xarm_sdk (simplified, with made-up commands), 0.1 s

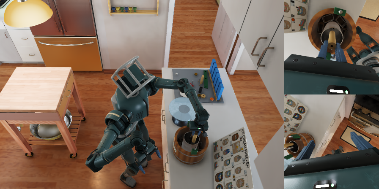R 390 -381 372, 42 0 -91, -32 -94 -15, 110. L 525 -5 272, -3 6 -100, -88 -47 -1, 23. Base. Camera 617 -874 1507, -34 59 -73, 87 50 0
right.set_servo_cartesian([389.6, -380.9, 371.8, -170.7, -23.3, -22.5])
right.set_gripper_position(850)
left.set_servo_cartesian([525.2, -5.2, 272.3, -179.6, 3.9, -61.8])
left.set_gripper_position(178)
base.move(0.0, 0.0, 0.0)

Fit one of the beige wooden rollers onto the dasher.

right.set_servo_cartesian([389.9, -380.3, 371.9, -170.7, -23.3, -22.5])
left.set_servo_cartesian([521.6, -9.5, 269.9, -180.0, 3.7, -61.5])
left.set_gripper_position(148)
